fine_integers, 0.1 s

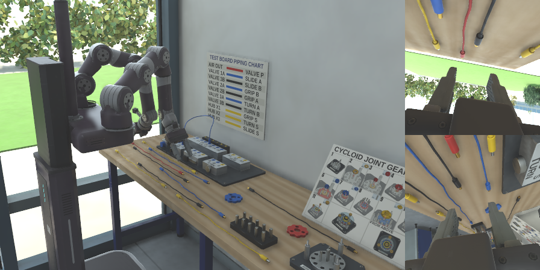R 387 -162 850, 5 -61 -79, 98 -12 16, 49. L 372 299 827, 0 74 -67, -100 -1 -1, 49. Base. Camera -550 -1593 1517, 56 77 -31, 81 -59 1
38680,-16177,84996,19529,16448,-5036,4883,37240,29910,82731,-17378,17109,7630,4927,0,0,0

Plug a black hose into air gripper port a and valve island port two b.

37160,-18270,83377,17801,16771,-7221,4883,37028,30181,82611,-17017,17151,7936,4927,2,-1,0
